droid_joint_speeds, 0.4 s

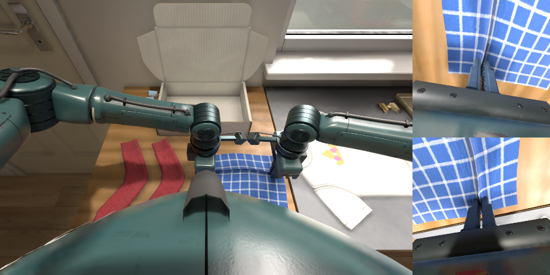R joints 60 50 -87 115 64 -80 -22, 369 -193 13, 0 0 -100, 100 -3 0, 6. L joints 76 15 -105 98 74 -74 -4, 375 2 13, 0 0 -100, -100 3 0, 5. Torso joints 390. Base. Head 0 53. Camera 102 1 530, 60 0 -80, 0 -100 0

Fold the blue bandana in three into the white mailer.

[0.06, 0.04, 0.05, 0.08, 0.08, -0.08, 0.01, 0.99, 0.07, 0.03, 0.05, 0.09, 0.06, -0.07, 0.03, 1.00, 0.001, 0.000, 0.000, 0.000, 0.00, 0.00]
